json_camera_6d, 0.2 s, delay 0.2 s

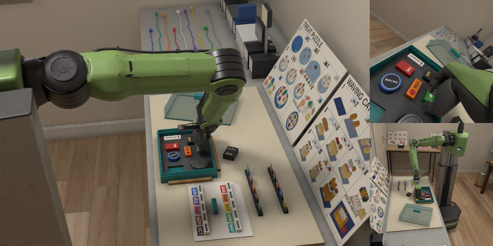R 50 80 1561, 5 82 57, -13 -56 82, 19, tips 16 28 124, 23 63 125, 6 62 125, -10 43 56. Base. Camera 1789, -5 -83 -55
{"arm": {"position": [0.050, 0.080, 1.561], "rotation": [-0.989, 0.121, -0.080, -0.134, -0.559, 0.818], "gripper": 0.019, "thumb": [0.016, 0.028, 0.124], "index": [0.023, 0.063, 0.125], "middle": [0.006, 0.062, 0.125], "ring": [-0.010, 0.043, 0.056]}, "base": [0.000, 0.000, 0.000]}

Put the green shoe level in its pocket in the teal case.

{"arm": {"position": [0.050, 0.080, 1.561], "rotation": [-0.989, 0.121, -0.080, -0.134, -0.560, 0.818], "gripper": 0.022, "thumb": [0.016, 0.026, 0.124], "index": [0.024, 0.065, 0.125], "middle": [0.006, 0.064, 0.125], "ring": [-0.010, 0.043, 0.056]}, "base": [0.000, 0.000, 0.000]}
